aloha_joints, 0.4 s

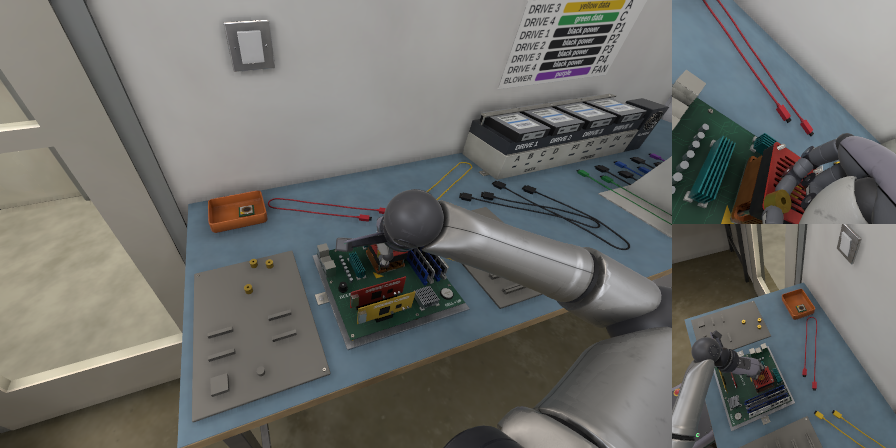R joints 143 92 53 134 64 92 -107, 403 -306 59, 0 1 -100, 84 -55 0, 4, tips 15 27 90, 16 49 91, 5 38 53, -8 36 47. Torso joints 651. Base. Head -30 42. Camera 122 -45 475, 64 -37 -67, -50 -87 0
[2.499, 1.610, 0.920, 2.347, 1.121, 1.613, -1.875, 0.05, 0.015, 0.027, 0.090, 0.016, 0.049, 0.091, 0.005, 0.038, 0.053, -0.008, 0.036, 0.047, 0.651, 0.000, 0.000, 0.000, -0.525, 0.732]

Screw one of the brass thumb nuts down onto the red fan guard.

[2.432, 1.129, 0.816, 2.120, 1.446, 1.931, -0.769, 0.00, 0.016, 0.037, 0.086, 0.017, 0.039, 0.086, 0.005, 0.038, 0.053, -0.008, 0.036, 0.047, 0.652, 0.000, 0.000, 0.000, -0.527, 0.732]
